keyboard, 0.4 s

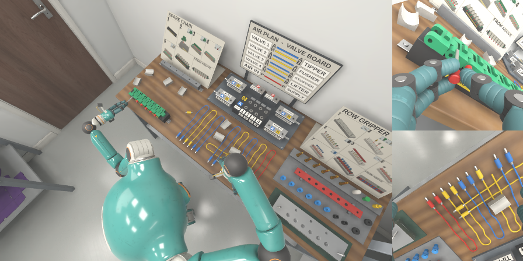R 88 818 111, 0 100 0, -35 0 94, 126, tips 0 -75 146, 12 74 147, -12 74 147. L -481 972 555, 68 18 71, 65 -59 -47, 1, tips 0 10 145, 12 -6 146, -12 -10 146. Base. Camera 1905, -5 93 36, 100 6 0

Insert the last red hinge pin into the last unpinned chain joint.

L> a4 f25 s7 i4 e1 j2 x1 thumb 0 1 1 index 0 -2 0
